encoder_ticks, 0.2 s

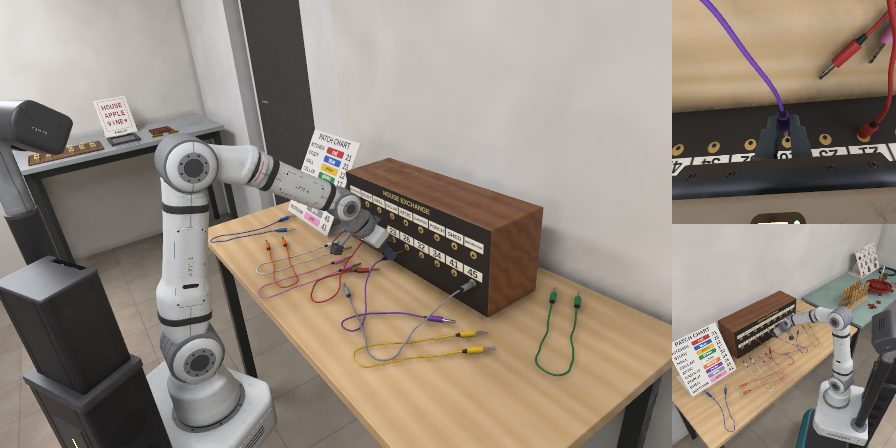R joints 29 7 119 2 20 -2, 528 -257 83, 50 -26 -82, 47 88 0, 12. Torso joints 290. Base. Camera -424 -698 682, 77 48 -43, 48 -87 -11
2378,2127,3400,2070,2273,2020,12,290,0,0,2048

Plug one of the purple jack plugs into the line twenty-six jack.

2374,2133,3391,2052,2266,2046,0,290,0,0,2048
